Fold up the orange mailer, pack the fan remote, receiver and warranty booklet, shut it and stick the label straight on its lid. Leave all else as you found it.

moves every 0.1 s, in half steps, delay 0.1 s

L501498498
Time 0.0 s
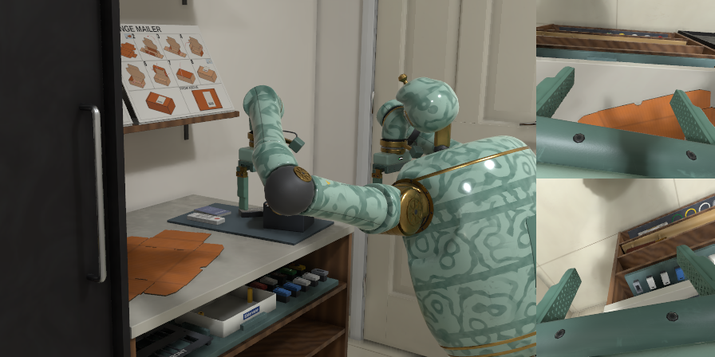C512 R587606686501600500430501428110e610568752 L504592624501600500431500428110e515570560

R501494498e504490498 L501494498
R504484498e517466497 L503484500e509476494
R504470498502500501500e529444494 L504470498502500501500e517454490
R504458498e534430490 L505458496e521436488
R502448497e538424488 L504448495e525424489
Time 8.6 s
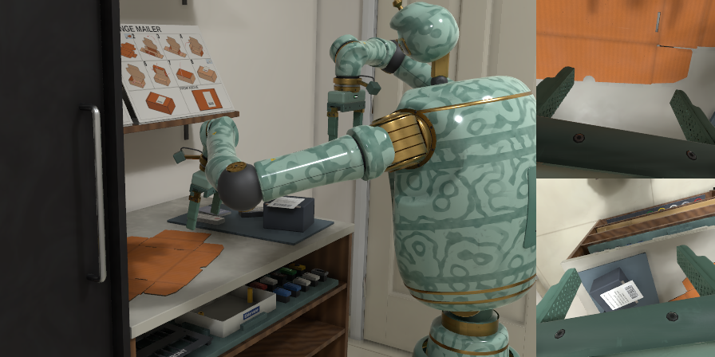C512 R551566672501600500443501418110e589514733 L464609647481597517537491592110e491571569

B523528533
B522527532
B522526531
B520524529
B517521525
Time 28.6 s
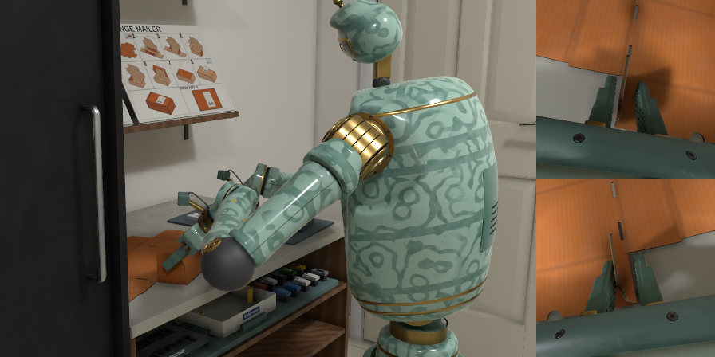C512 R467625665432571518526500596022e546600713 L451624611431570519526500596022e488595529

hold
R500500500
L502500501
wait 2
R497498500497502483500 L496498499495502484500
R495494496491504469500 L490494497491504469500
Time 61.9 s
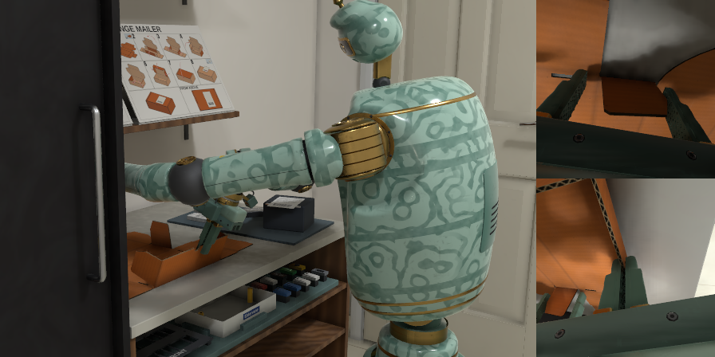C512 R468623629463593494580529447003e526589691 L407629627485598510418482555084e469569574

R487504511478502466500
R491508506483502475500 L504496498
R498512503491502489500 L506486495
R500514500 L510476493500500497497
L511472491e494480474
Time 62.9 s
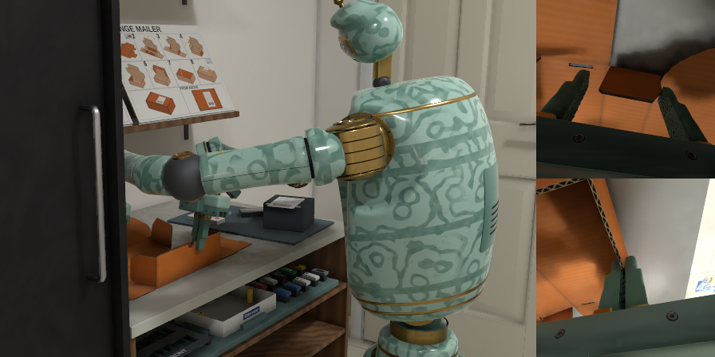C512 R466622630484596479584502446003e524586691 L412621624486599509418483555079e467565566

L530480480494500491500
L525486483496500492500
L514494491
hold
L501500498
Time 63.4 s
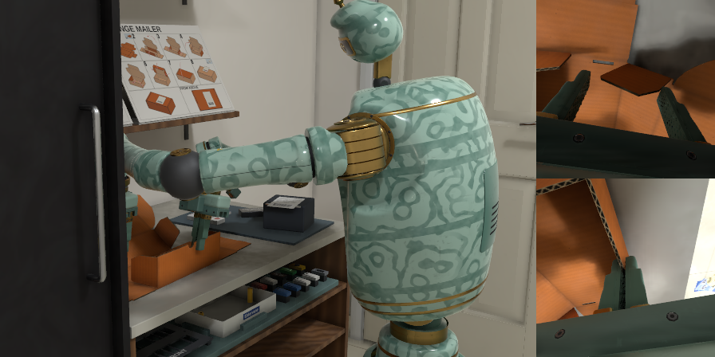C512 R466622630484596479584502446003e524586691 L417616621490599506418488555077e467563560

L501500498
L509498491498498496497
L522494477494494491500
L531494468492492487496
L534500470492496487500
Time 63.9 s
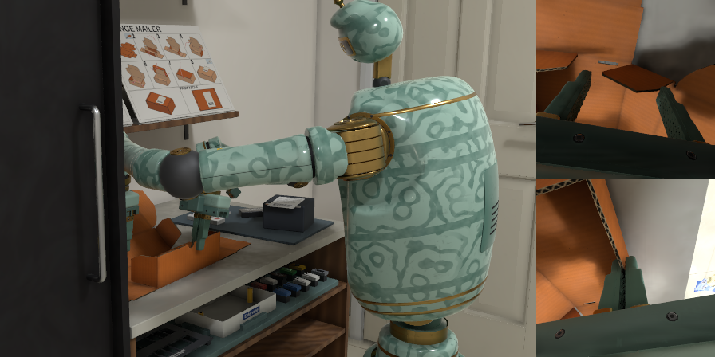C512 R466622630484596479584502446003e524586691 L419615619492600505416491554075e467562559

L532506476493498490496
L530512480494500491500
L525516483496500492496
L521518485496500492500
L518518489
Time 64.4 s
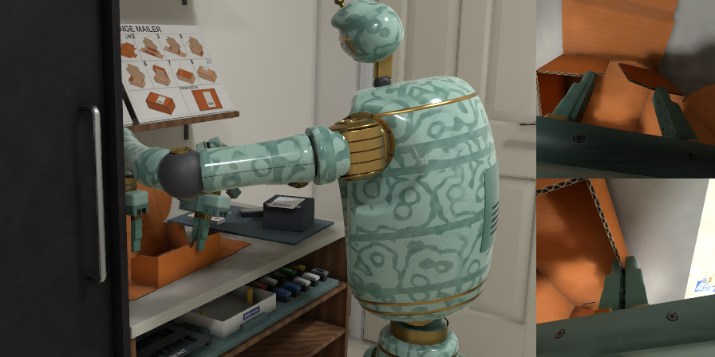C512 R466622630484596479584502446003e524586691 L426615613498600501415498553066e467561553

L515520489
L510520493498500496497
L506518495
hold
L502516497
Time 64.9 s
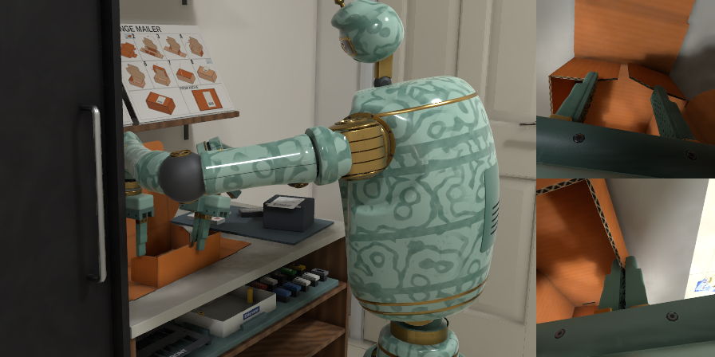C512 R466622630484596479584502446003e525586691 L430616611500600500415500553061e468562550

hold
hold
R497502500500500500500
hold
hold
hold
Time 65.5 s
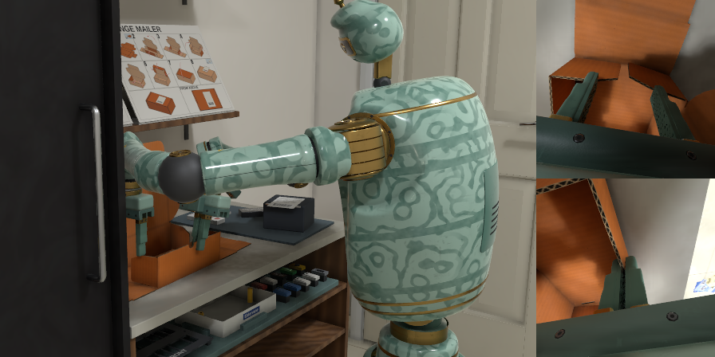C512 R466622630484596479585502447003e524586691 L430616611500600500415500553061e467562550

R498500499500500500500
hold
hold
hold
R498500499500502500521
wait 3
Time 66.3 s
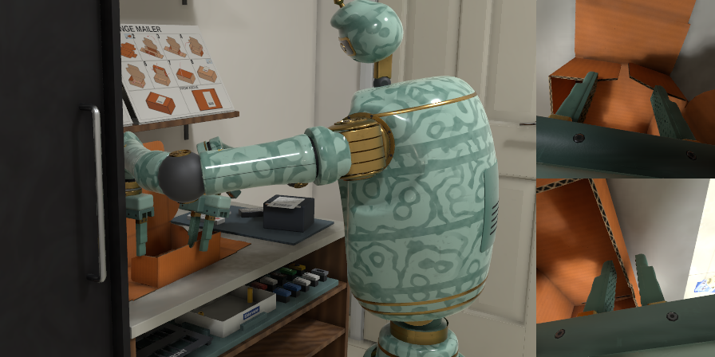C512 R466622630484596479584503446024e524586691 L430616611500600500415501553062e467562550

R499496502500502497500
R499480502500506497500
R500462507501500498540
R506456529506480502540
R516460553511460505540
R523472574514444505500
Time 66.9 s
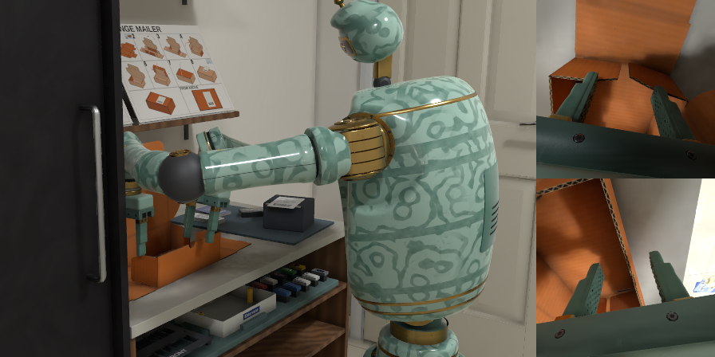C512 R466615633485597480586503450064e523582693 L430616611500600500415501553062e467562550

R526484586515434506500
R527490592517428507500
R527492592519428509500e530506557
R526494590520428507500e534508552
R524502589518428506500e536512546
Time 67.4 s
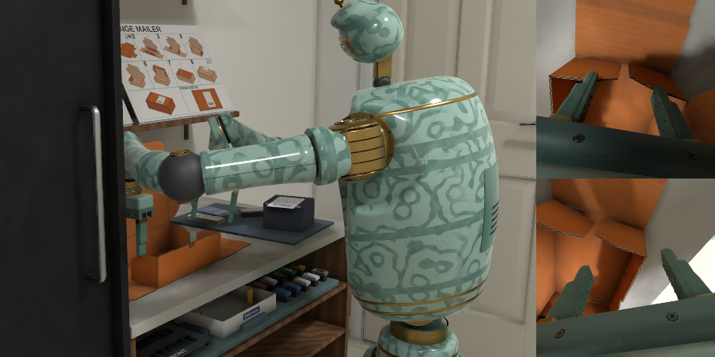C512 R473610655487598486599514506078e529580709 L430616611500600500415501553062e467562550

R518516587519428504500e539522538
R513536584518428503500e540534527
R505554578517432500500e539546511
R501564570516438499500e536552499
R500562557512448497500e529546491
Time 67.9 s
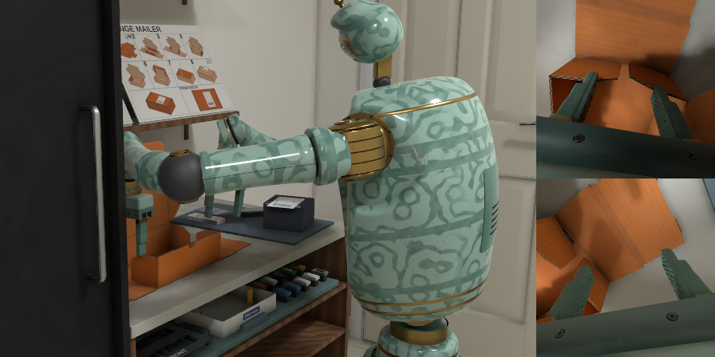C512 R477616677489599494574513566078e539588717 L430616611500600499415501553062e467562550

R499548542508462499500
R499526522506478499500
hold
hold
hold
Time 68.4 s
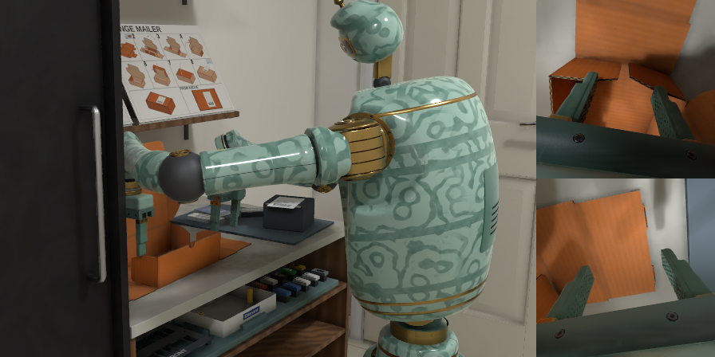C512 R478626686491600497551507586078e544595716 L430616611500600499415501553062e467562550

hold
hold
R497500498
hold
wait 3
R498500499e498482516
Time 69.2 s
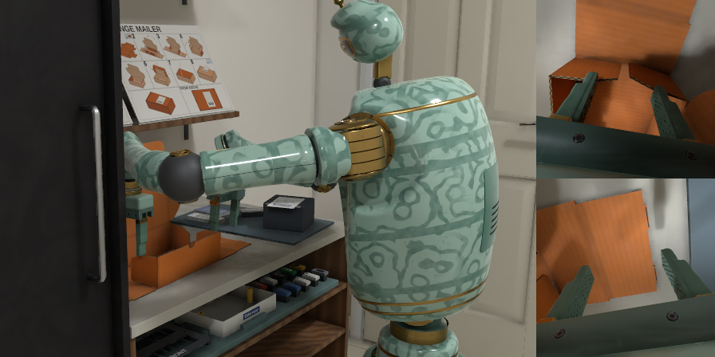C512 R477626686491600498551507586078e544595716 L430616611500600499415501553062e467562550

Re498464530
R497500500e498454536
Re498454533
R499500502e498464526
Re499482514
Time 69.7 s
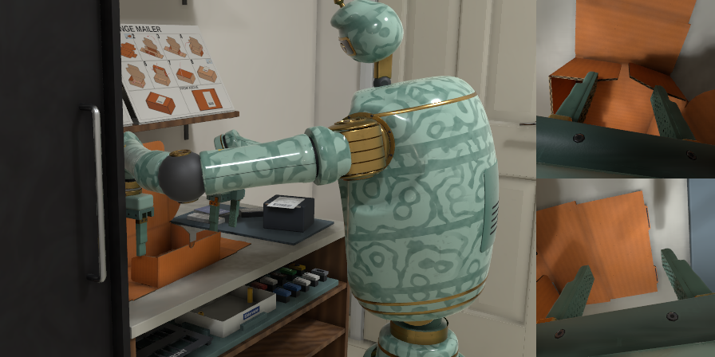C512 R477626686491600498551506586078e543586722 L430616611500600499415501553062e467562550

hold
hold
R498502499
R497516500500500503500
R497530500
R500536500
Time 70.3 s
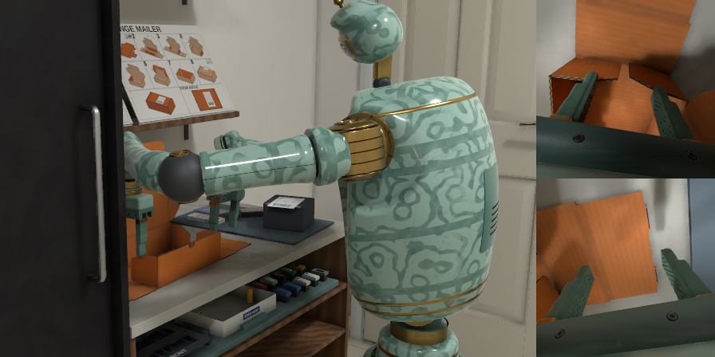C512 R477627686491600498551507586078e543585723 L430616611501600499415501553062e467562550

R498532499
R498526499
R497520500
R500512500
hold
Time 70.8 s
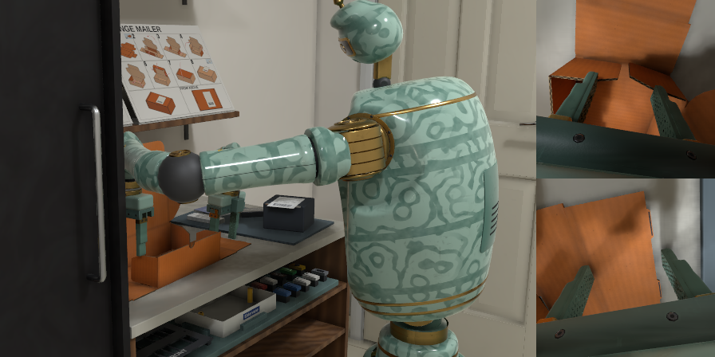C512 R477634686490599498551507586078e545589722 L430616611501600499415501553062e467562550

hold
R496506492
R492504487499502502500
R490504483
R492502484
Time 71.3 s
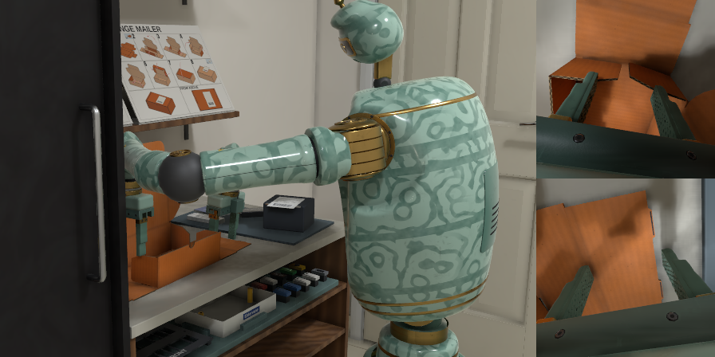C512 R477634685490600499552506585079e544589721 L430616611500600499415501553062e467562551

R494496488
R496488492496500502500
R496478492493500502500
R494472491492500504500
R492466487492498504500
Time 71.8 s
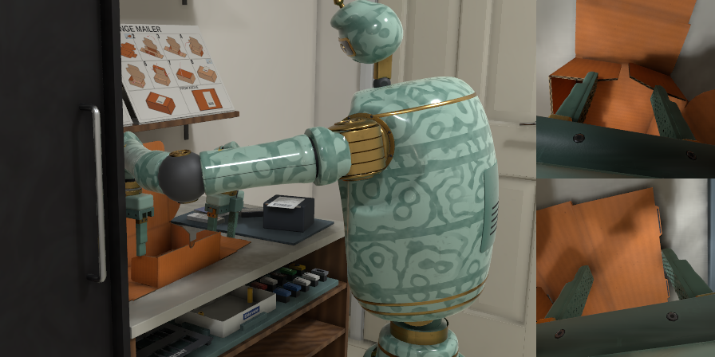C512 R476632684490599497552508585079e543587721 L430616611500600499415501553062e467562550

R489460482491498506500
R484454474491500506500
R480450466488500506500
R475454457487500508500
R471460452487500508500
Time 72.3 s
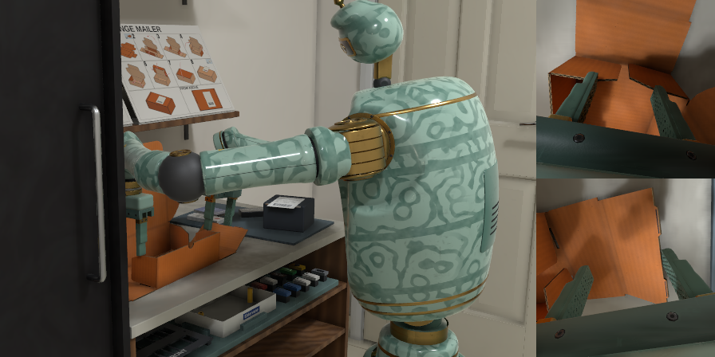C512 R473620679486599491551516585079e539583721 L430616611500600499415501553062e467562550

R468472445487500508500
R471480449488500506500
R493478485501500506500
R519472529515502503500
R536482563524502505500e529484541
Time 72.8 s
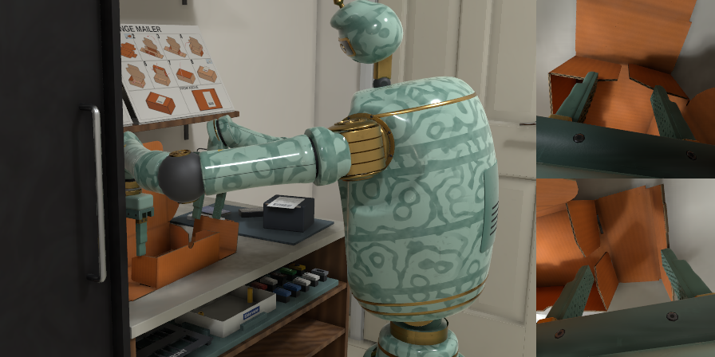C512 R468613670481597486550522584078e535580718 L430616611501600499415501553062e467562550

R545504575524502505460
R548528567521504505460
R550542554515502506460
R551548549512502507460
R547552547511502505464
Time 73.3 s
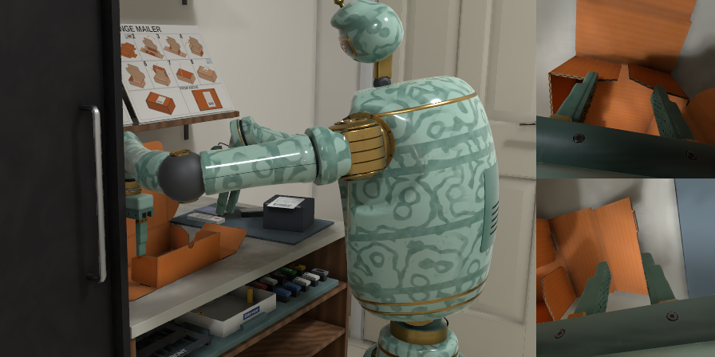C512 R480616687476597505551509585036e547581729 L430616611501600499415501553062e467562550

R528572526511500505500
R506586505508500506500
R496560495
R498522496
hold
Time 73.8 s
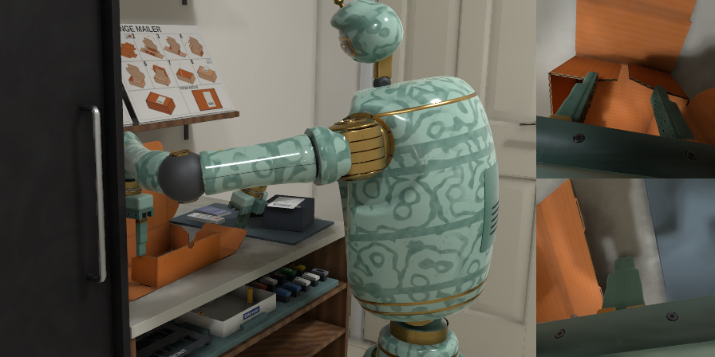C512 R486633692471595512552505585000e558590730 L430616611500600499415501553062e467562550

hold
R486486482
R475472467
R471462462e456492475
R474462461
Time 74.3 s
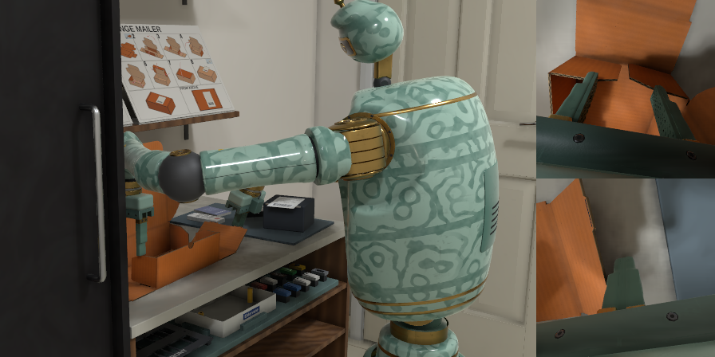C512 R483629688471595512552505586000e551589727 L430616611500600499415501553062e467562551

R472460457
R469458450
R464454444
R464456441
R460464436
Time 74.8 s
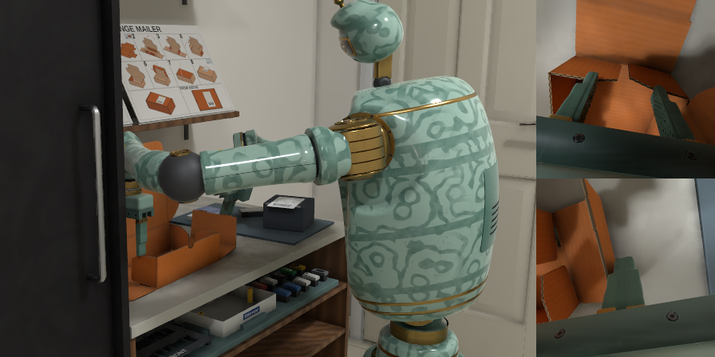C512 R476619677471595512552505585000e540584721 L430616611500600499415501553062e467562550

R458472432
R458482432
R460490439496500502530
R471496469484498505500
R481498499470494510540e527540514
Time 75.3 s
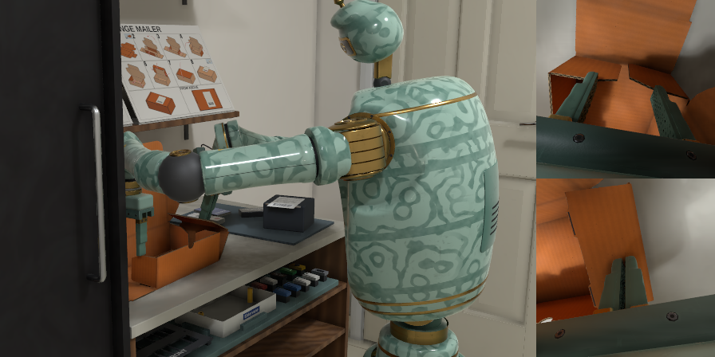C512 R466612660471595512552505585018e527578707 L430616611500600499415501553062e467562551

R487510508462492515530
R489520502460492518500
R485520489471496516500
R480518483483498513500
R478518479498500506500
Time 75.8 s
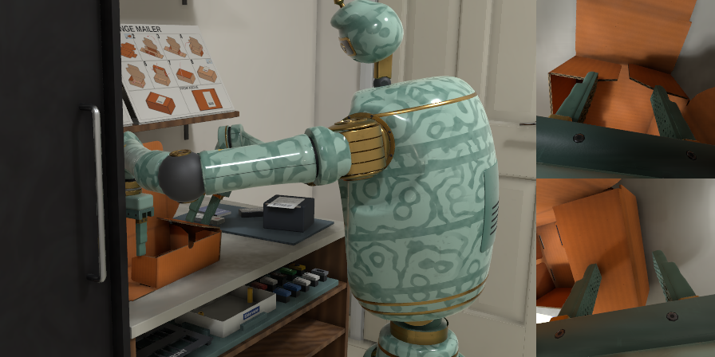C512 R462614658459589481544537582060e537591711 L430616611500600499415501553062e467562550

R480518480509502501497
R484516488524506495500
R488518496534508490500
R489518505540508489500
R490518510536506492500
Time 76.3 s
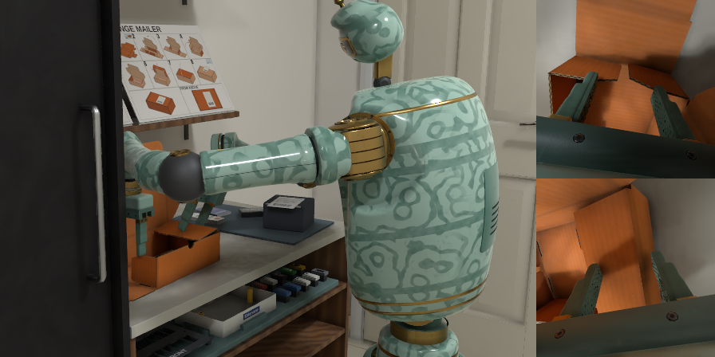C512 R458618655460592495547525584057e531588704 L430616611501600499415501553062e467562551

R493510510524504495500
R496504505510502497497
hold
hold
hold
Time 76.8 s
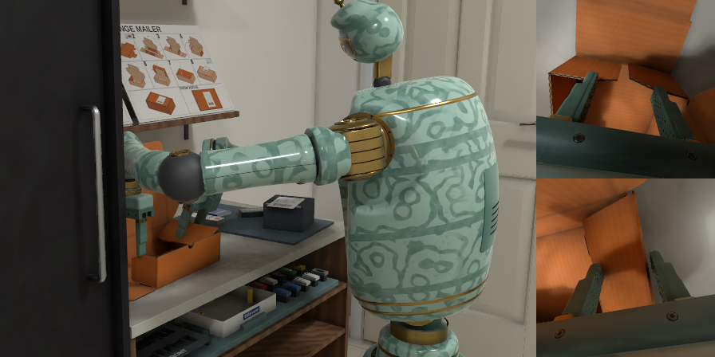C512 R457620656465593512551508586054e527585699 L430616611501600499415501553062e467562551

hold
R494516505506502502500
R489528512511502505491
R487536515512502507500
R487536518512502507492
R491530516510502503500
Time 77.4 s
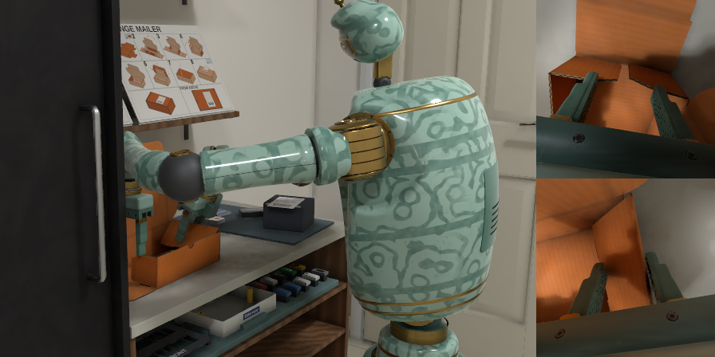C512 R455625658462591517551505586046e527587698 L430616611501600499415501553062e467562551

R495522514509502501484
R499514512
R502512511503500500490
R502512511503500500490
R501510508
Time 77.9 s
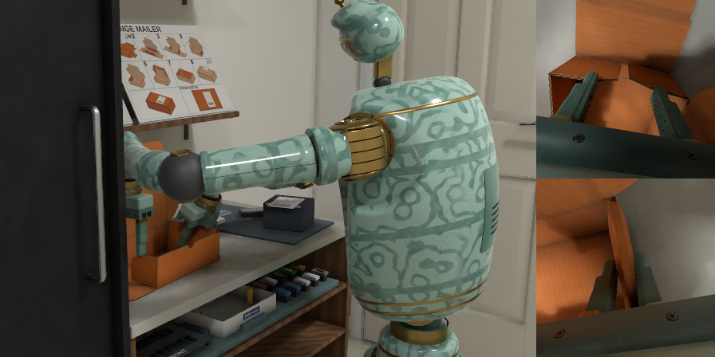C512 R455629661461589523552501585019e528588698 L430616611501600499415501553062e467562551

R500508507500502500492
R500506507501502498492
R499506504501500498494
R498506503501500498494
R498504503500502500495
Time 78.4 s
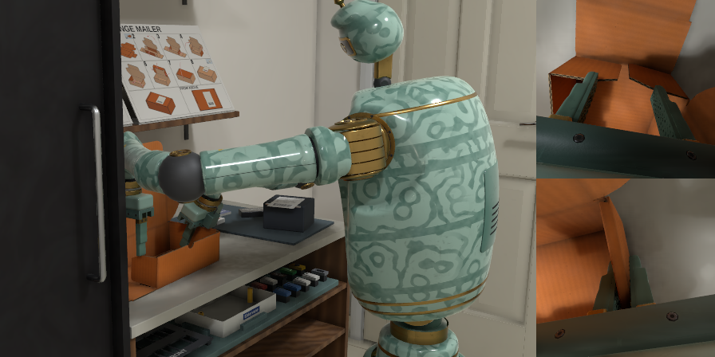C512 R455630662461589523552501586010e529589699 L430616611501600499415501553062e467562551

R498504503502502501495
L503516500
hold
R497504500
hold
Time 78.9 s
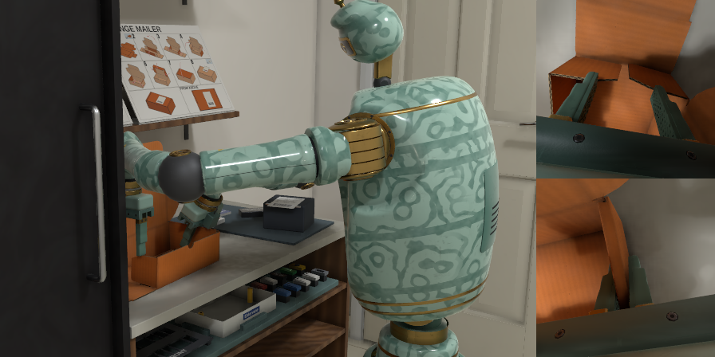C512 R455630662461589523552501586009e529589699 L430616611500600499415501553061e467562551

hold
hold
R497508500500502500507
R497512500
R496520502
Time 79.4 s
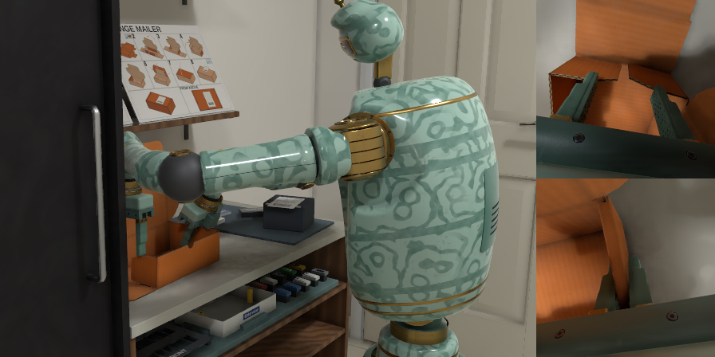C512 R455630662461589523552501586009e529589699 L430616611500600499415501553061e467562551

R496526502
R496534502
R497538500
R496538502
R496538502503500502507
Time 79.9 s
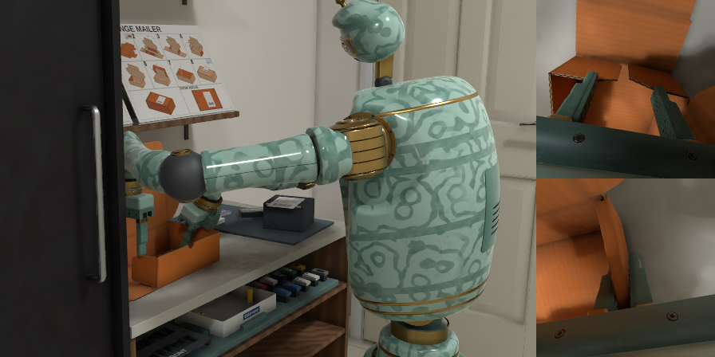C512 R455631662461589523552501585010e529589698 L430616611500600499415501553062e467562551

hold
R495534504504500505510
R495532504505500506503
R494530505507502508497
hold
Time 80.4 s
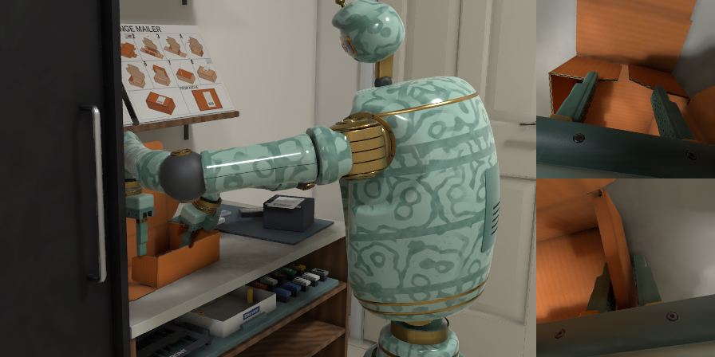C512 R456632662464591520552501586020e529589698 L430616611501600499415501553062e467562551

hold
R492528507509502509496
hold
hold
hold
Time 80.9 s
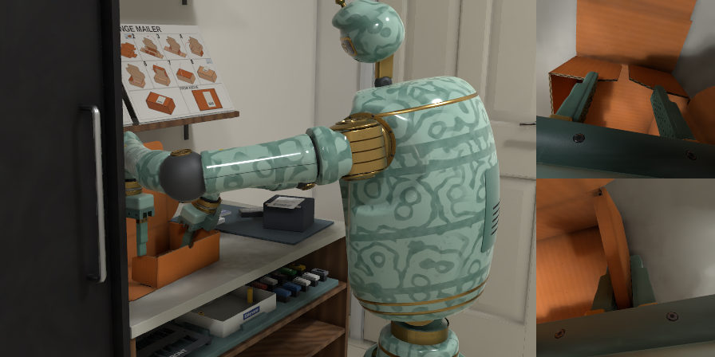C512 R456632661464591520551502586013e529589698 L430616611501600499415501553062e467562551

hold
R494516508
R494504508 L500514500
R494502505 L500494497
R494504505509502509494 L502474497500500500517
L508460493502512501500
L518460489503526502500
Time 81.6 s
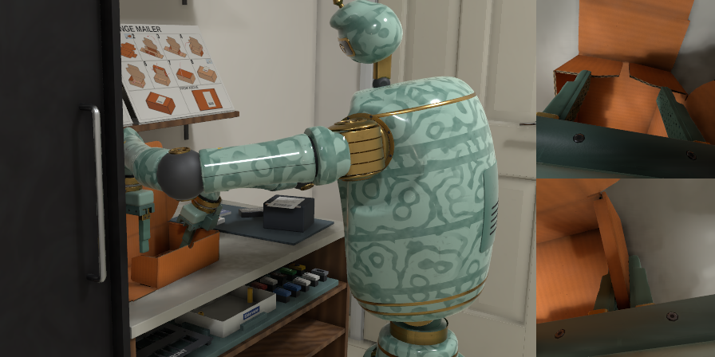C512 R455631662463590522552501586009e529589698 L431612610501600499417501555078e467559549

R500508510504500505500 L527476480505542504500
R505508521504496505496 L535492476506554505500
R510508537504492505500 L539502474506560505500
R516508549504488505500 L539506477508562506500
R521508560505486506500 L537512480506562505500
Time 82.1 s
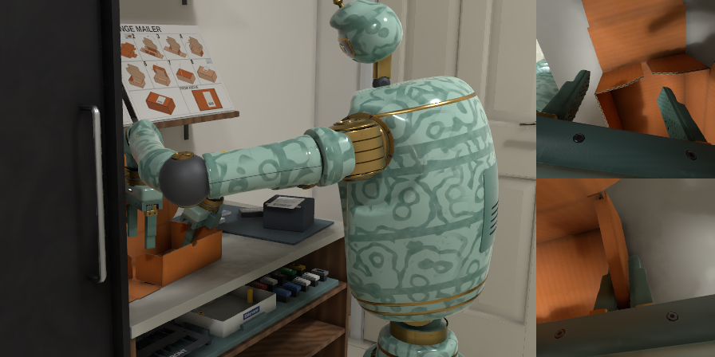C512 R457631668462590520548501588009e532589705 L440609604496600506452492588078e471562535

R523508564505482506500 L529520484505560504500
R522508568505482504500 L524534488502562504500
R523510566505482504500 L518548493499560504500
R522508561504484505500 L511554498496556505500
R520508554504484505500 L505554504495550504500
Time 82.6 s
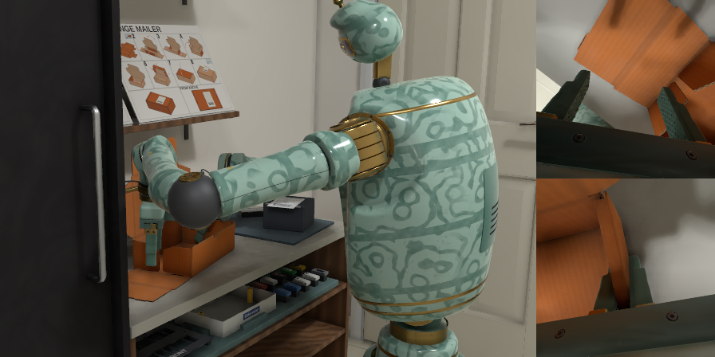C512 R463631682459590515536501593009e540589717 L445617601495599510500490599078e475568530

R513508539504488505500 L502546504495540504500
R509508529504492505500 L500538503498530503500
L500538503499518502500
R501508508 L502540501
L500538500
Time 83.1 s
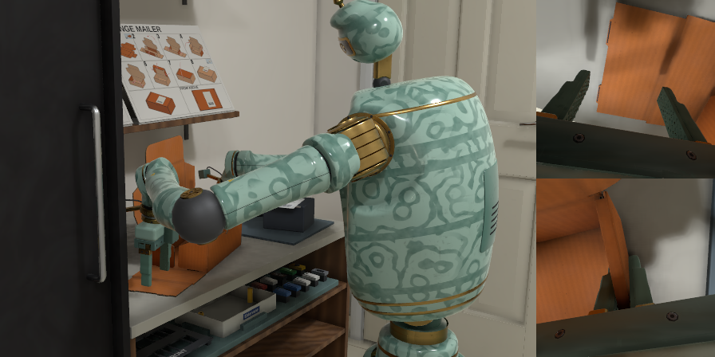C512 R465631689458590512530501595009e547588724 L446630602496600508528493596078e476576531

L500530500
L502520501
hold
hold
L495502516501502498500
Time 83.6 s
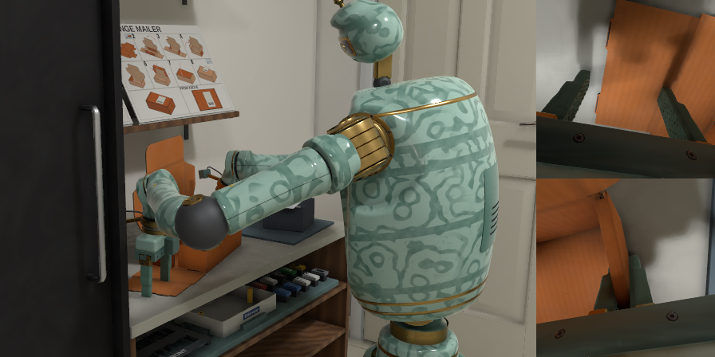C512 R466631689458590512530501595009e547588724 L445633602495600508528494596078e477578532

L490500530503504500500
L492500531
L497500520
L501494508
L502486507503500500500
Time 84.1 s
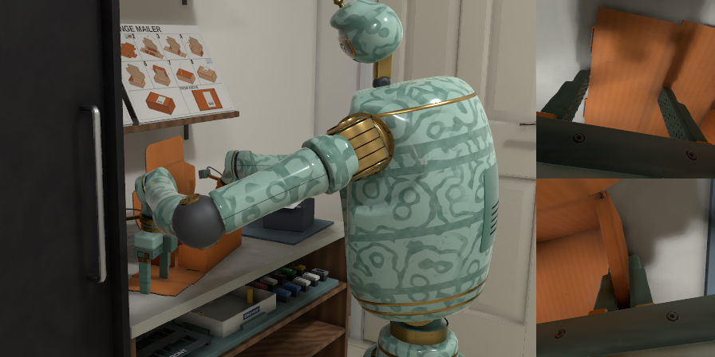C512 R466631689459590513530500595009e547588724 L444633606495600508530494595079e476578536

L504478508506500499500
L503474510507500498500
L505466514507500498500
L507458518510500497500
L510454527512502497500
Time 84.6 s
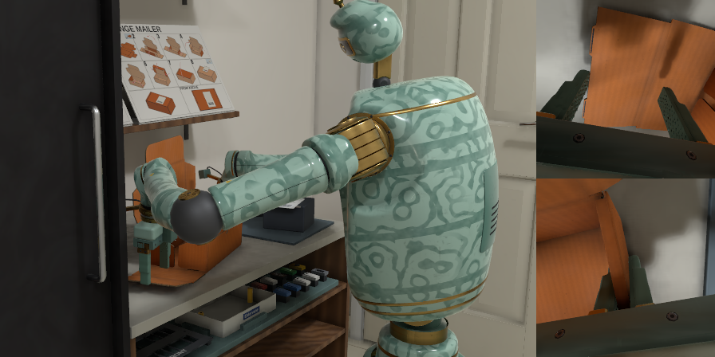C512 R466631689459590513531500595009e547588725 L444627607496599511529490595080e475576535

L511452535512502497500
L513454547514500495500
L517460555514500495500
L519472559514500495500
L517480555512500497500
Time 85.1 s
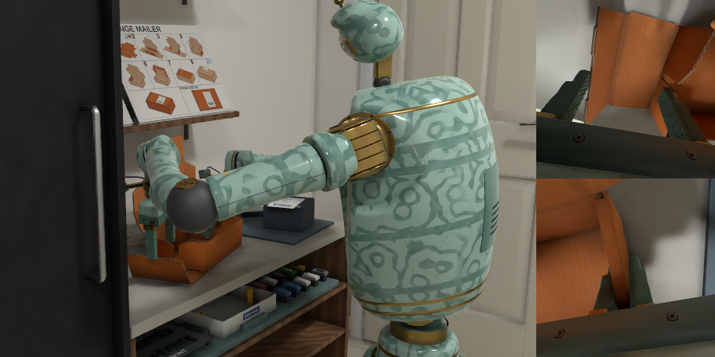C512 R466631689459590513531500595009e547588725 L448614618499598522529480593079e472572540

L505478514504500505500
L489472467494498515500
L479482430487498521500
L476502418487498521460
L483526418491498519460
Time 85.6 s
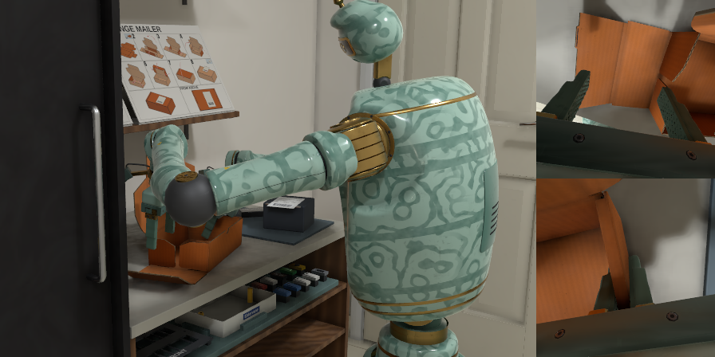C512 R466631689458590513529500596009e547588725 L446610612489598517530487594078e472569536

L491540424495498516460
L497548429498498513460
L500554436496498512462
L501572461499500512500
L503582492501500508500
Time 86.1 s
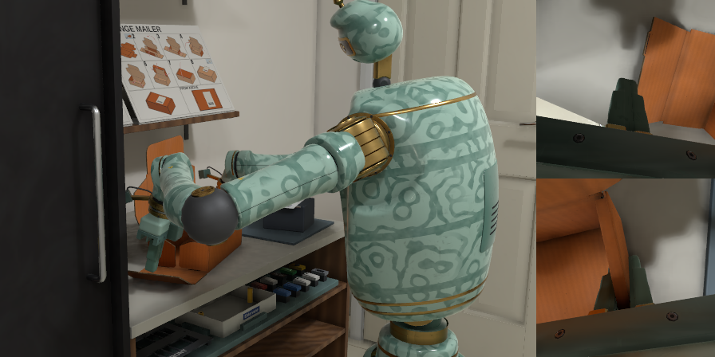C512 R466631689458590513529500596009e547588725 L444622593475596513530495595000e481571519

L503560502501500506500
L502522504
hold
hold
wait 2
L498500499
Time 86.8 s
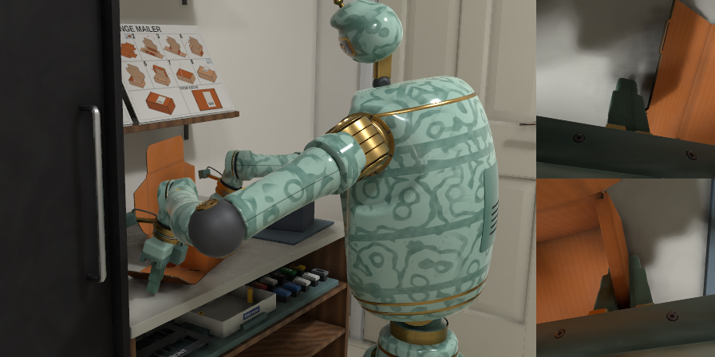C512 R466631689458590513529500596009e547588725 L444632593472595514530495595000e484576518

hold
hold
L499500502
hold
hold
L508492513
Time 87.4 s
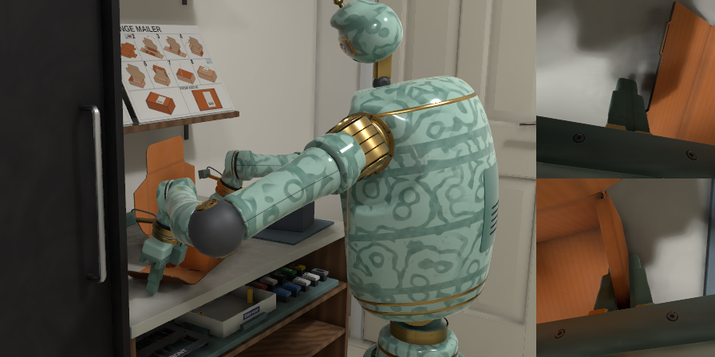C512 R466631689458590513529500596009e547588725 L444632593472595514530495595000e484576518

L513484527
L511482525
L507484520
L506476522
L510466534
